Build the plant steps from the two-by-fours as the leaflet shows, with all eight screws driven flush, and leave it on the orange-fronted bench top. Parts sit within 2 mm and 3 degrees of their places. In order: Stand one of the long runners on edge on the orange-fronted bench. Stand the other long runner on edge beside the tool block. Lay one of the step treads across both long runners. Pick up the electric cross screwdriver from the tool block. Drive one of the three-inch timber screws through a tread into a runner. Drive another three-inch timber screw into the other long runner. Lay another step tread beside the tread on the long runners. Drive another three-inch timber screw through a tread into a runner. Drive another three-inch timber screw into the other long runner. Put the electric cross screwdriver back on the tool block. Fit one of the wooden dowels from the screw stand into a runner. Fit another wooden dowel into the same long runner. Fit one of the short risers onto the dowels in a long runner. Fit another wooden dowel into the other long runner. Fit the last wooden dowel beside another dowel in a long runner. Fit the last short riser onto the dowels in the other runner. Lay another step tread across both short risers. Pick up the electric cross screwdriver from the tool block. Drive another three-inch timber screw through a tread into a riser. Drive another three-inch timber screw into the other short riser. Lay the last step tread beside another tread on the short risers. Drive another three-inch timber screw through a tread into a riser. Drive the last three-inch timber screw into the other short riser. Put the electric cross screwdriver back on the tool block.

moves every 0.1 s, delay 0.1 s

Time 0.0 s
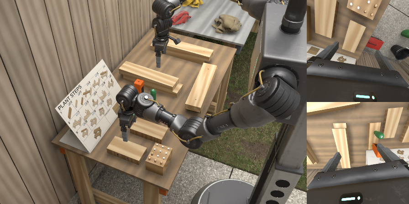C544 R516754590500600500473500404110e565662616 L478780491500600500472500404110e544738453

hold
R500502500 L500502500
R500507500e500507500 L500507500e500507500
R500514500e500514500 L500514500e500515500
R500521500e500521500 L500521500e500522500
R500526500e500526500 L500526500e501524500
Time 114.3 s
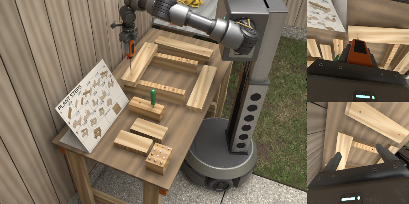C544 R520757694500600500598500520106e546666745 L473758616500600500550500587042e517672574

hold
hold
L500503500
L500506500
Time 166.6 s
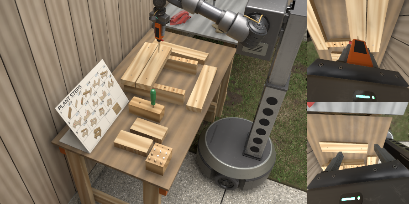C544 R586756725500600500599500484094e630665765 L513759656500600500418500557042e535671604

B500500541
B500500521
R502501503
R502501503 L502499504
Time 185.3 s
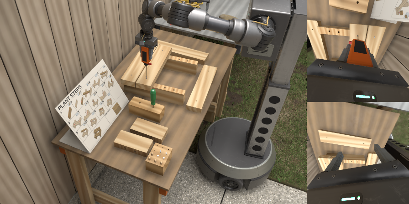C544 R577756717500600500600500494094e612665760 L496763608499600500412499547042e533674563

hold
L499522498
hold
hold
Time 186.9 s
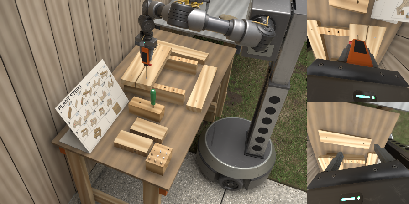C544 R577756717500600500600500494094e612665760 L496765608499600500411499546042e532675563

L499521499
L499522499
hold
hold
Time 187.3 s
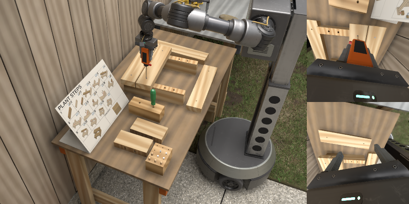C544 R577756717500600500600500494094e612665760 L496765608499600500411499546042e532675563

hold
hold
L499521499
L499522499
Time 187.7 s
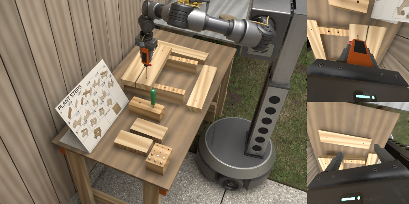C544 R577756717500600500600500494094e612665760 L496765608499600500411499546042e532675563

hold
hold
hold
L499522499
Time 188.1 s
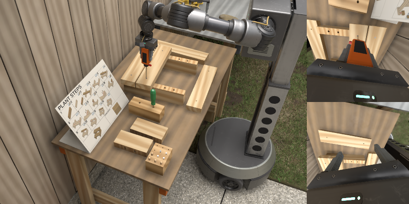C544 R577756717500600500600500494094e612665760 L496765608499600500411499546042e532676563

hold
hold
L499522499
hold
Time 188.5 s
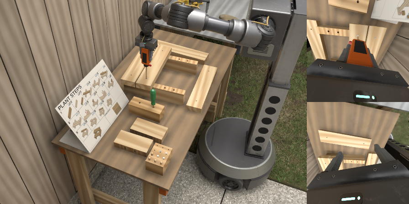C544 R577756717500600500600500494094e612665760 L496766608499600500411499546042e532676563

hold
hold
L499522499
hold
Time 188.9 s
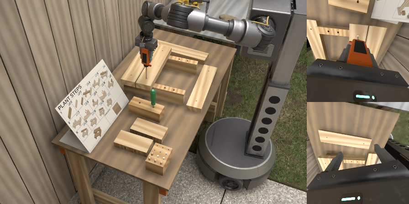C544 R577756717500600500600500494094e612665760 L496766608499600500411499546042e532676563

hold
hold
hold
L499522499
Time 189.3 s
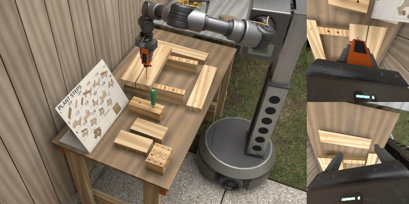C544 R577756717500600500600500494094e612665760 L496766608499600500411499546042e532676563

hold
hold
hold
hold
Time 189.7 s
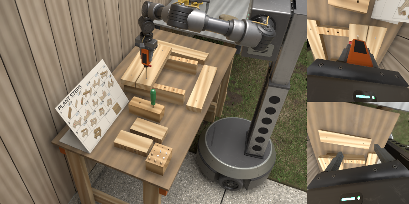C544 R577756717500600500600500494094e612665760 L496767608499600500411499546042e532676563

L499522499
hold
hold
hold
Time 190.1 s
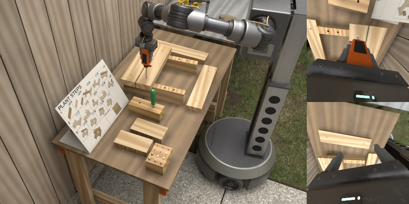C544 R577756717500600500600500494094e612665760 L496767608499600500411499545042e532677563

hold
L499522499
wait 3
L499508499
L499495498
L499483499
L500474499
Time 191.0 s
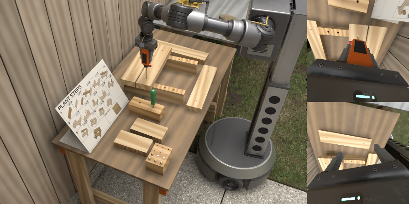C544 R576756717500600500600500494094e613665760 L496766608499600500412500548042e532676562

L502478500
hold
hold
hold
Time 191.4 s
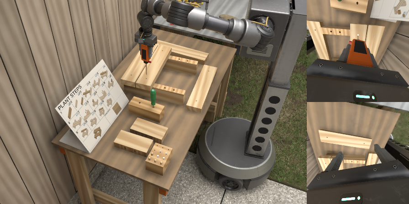C544 R576756717500600500600500494094e613665760 L496759607500600500413500549042e533672562

hold
hold
L502498500
hold
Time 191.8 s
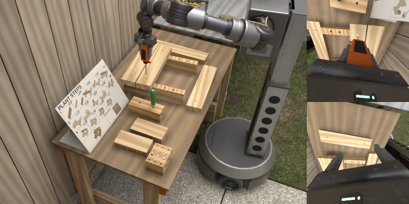C544 R575756717501600500600500494094e612665760 L495760607500600500413500549042e533672562

L501499500
L500500500
hold
hold
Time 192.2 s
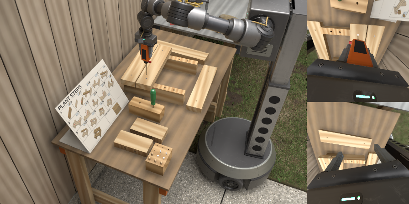C544 R576756717500600500600500494094e612665760 L495760607500600500413500549042e533672562

hold
B502500496
B506500483
L500500501 B512500464
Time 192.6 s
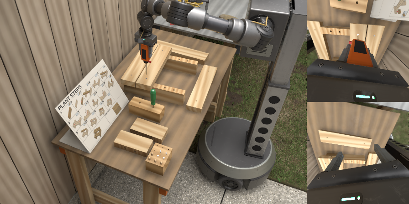C544 R576756718500600501600500494094e613665761 L495759608500600500413500549042e533672562

R500501503 L499500504 B518499448
B522499438
R501502504 B522499435
L501499501 B521499439
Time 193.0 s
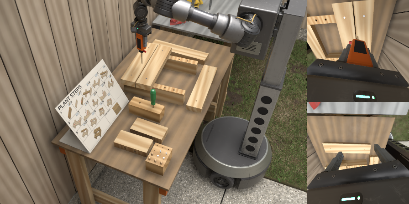C544 R585756733501600500598500478094e626665768 L488760638500600500422500562042e520672583

B518499448
B513499463
B507500481
R500499498 L500498497 B502500501
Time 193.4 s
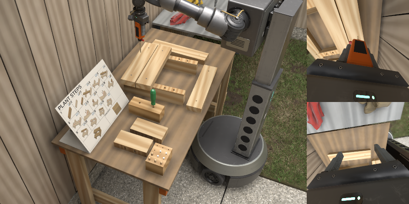C544 R596757744500600500594500465094e643665774 L486760664500600500431500573042e509672607

R499499497 L500498496 B500500520
B499500537
R498499497 L499499496 B500500552
L499500497 B500500562
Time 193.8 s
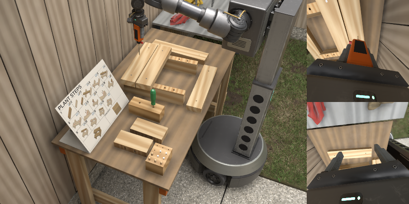C544 R587756740500600500596500471094e636665774 L484759652500600500426500568042e510672601

L499500498 B500500570
B500500570
R501499499 B500500565
B500500556
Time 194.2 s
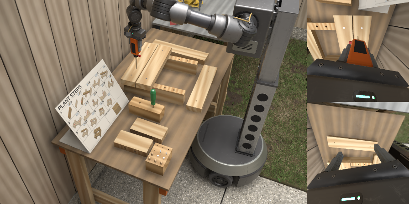C544 R565756726501600500600499491094e606665769 L481760618500600500414500552042e517672575

R501500501 B500500544
B500500528
R501501502 L501498503 B500500511
R502500503 L501498504
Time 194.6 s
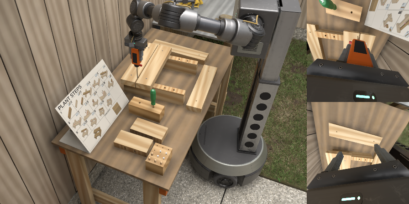C544 R554756716501600501600499503094e587665762 L483760599500600500409500541042e524672558

hold
hold
hold
hold
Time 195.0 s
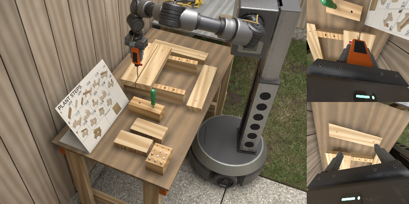C544 R554756717500600500600500502094e587665763 L483760601500600500409500542042e525672558

L501503490500509500500
L502506482500520500500
L503509475500531500500
L504510473500538500500
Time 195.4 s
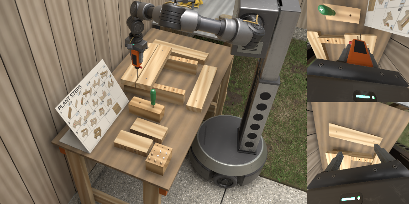C544 R554756717500600500600500502094e587665763 L483762596500600500417500556042e525672556

L504510473500542500500e503502478
L503509475500543500500e503505477
L502509476500544500500e502509478
L503509477500544500500e503507479
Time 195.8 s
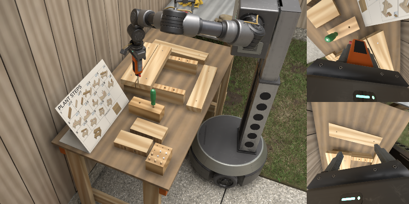C544 R554756716500600500600500502094e587665763 L484766586500600500459500591042e526673547

L503510476500544500500e503509479
L503511476500542500500e503509480
L503512477500537500500e503511480
L502513480500531500500e503510483
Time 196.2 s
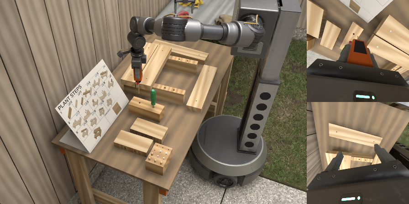C544 R554756717500600500600500502094e588665763 L485770577500600500515500599042e527676539

L502516486500523500500
L501518492500514500500
L501512497500507500500
L501505499
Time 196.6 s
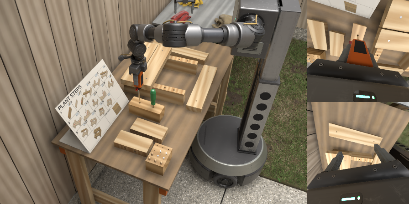C544 R554756716500600500600500502094e587665763 L486777572501600500542500591042e527680535

hold
hold
L501507499
L501516499
L501524499
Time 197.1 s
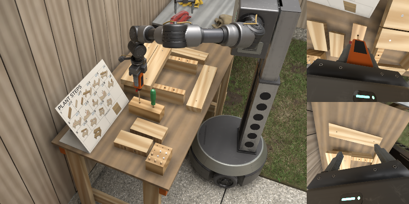C544 R554756717500600500600500502094e587665763 L486778572500600500543500590042e527682535

L500525500
L500525500e497524499
L500524500e498522498
L501523500
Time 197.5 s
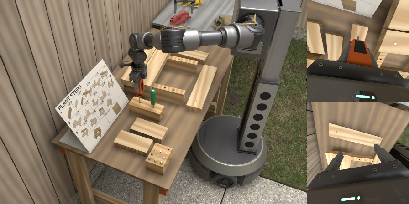C544 R554756717500600500600500502094e587665763 L486788572500600500542500591042e525689535

L500520500
L500512500
hold
L501500500500500501500
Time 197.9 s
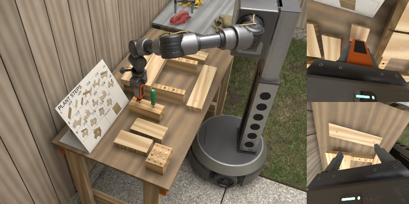C544 R554756717500600500600500502094e588665762 L486796572501600500542499591042e525695536

hold
hold
hold
L500500500500500500524
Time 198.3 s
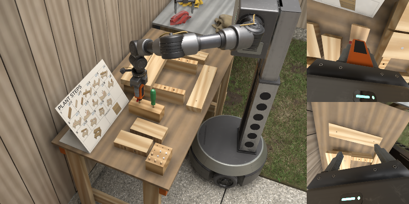C544 R554756716500600500600500502094e588665763 L486796572500600500542500591042e525695535

hold
hold
hold
hold
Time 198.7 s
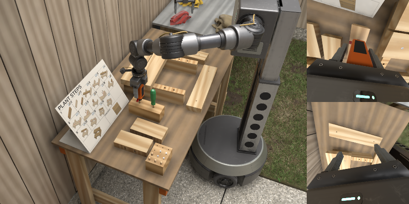C544 R554756717500600500600500502094e588665762 L486796572500600500542500591066e525695535

L500500500
L500487500
L500463500
L500439500
L501427500
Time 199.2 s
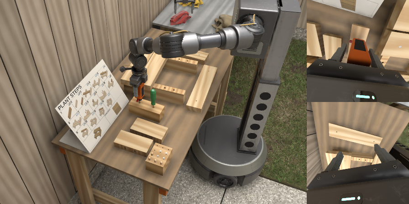C544 R554756717500600500600500502094e588665763 L486791572500600500542500591066e525692534

L506432490
L514445472
L523471453500500499460e526479457
L528499441500500499460
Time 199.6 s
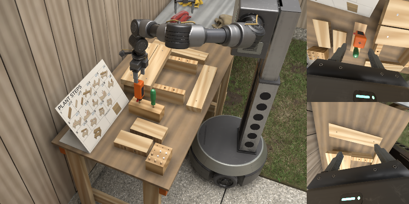C544 R554756717500600500600500502094e588665762 L488766568499600500542500591066e531677528

L530520436500500499460
L530529435500500500460
L527531437
L523531436499499500500
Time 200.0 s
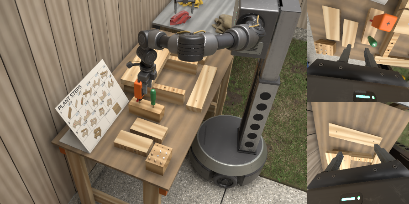C544 R554756716500600500600500502094e588665763 L499769544500600501542499591033e543679507

L517531433
L509531432
L502532431
L495531430e514525486
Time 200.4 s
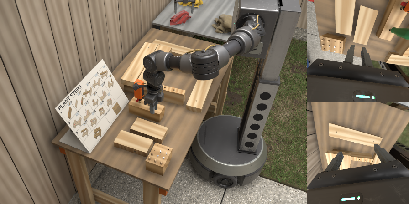C544 R555756717500600500600500502094e588665763 L506781519500600500542500591022e555688492

L492530431500499500500e507524492
L491529434e499524500
L491529439e492522505
L491528447e488522511
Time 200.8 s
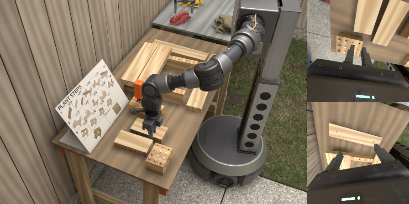C544 R554756716500600500600500502094e588665763 L503793492501600501541499591022e558697489

L493527461e487525511
L495528479
L498523492
L498513499
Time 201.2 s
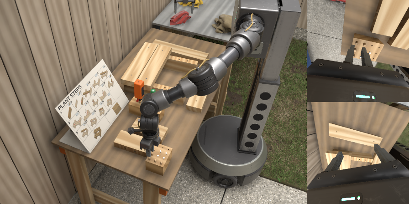C544 R554756716500600500600500502094e587665763 L501804476501600501541499591022e553706493

hold
hold
hold
hold
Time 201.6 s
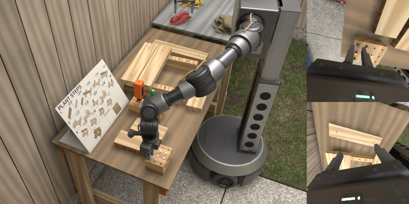C544 R554756717500600500600500502094e587665763 L501808475500600500541500591022e552708494

hold
L499499500
L499499500
hold
hold
